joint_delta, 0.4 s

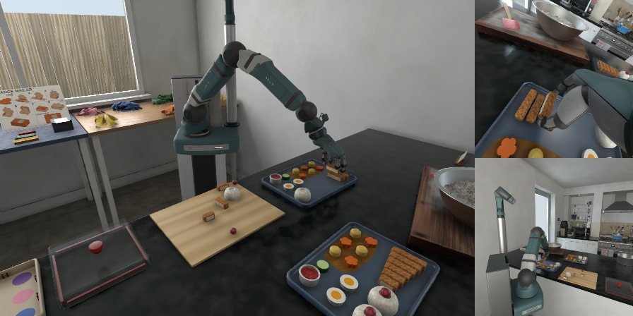R joints -54 35 92 18 32, 414 542 68, -24 21 -95, 87 48 -11, 37, tips 15 10 124, 15 81 125, 7 43 69. Torso joints 640. Base. Camera 1297 139 523, -91 4 -42, 5 100 -1

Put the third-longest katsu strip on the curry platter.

R500533511456500485t500503500i500496500m500500501 B500500500
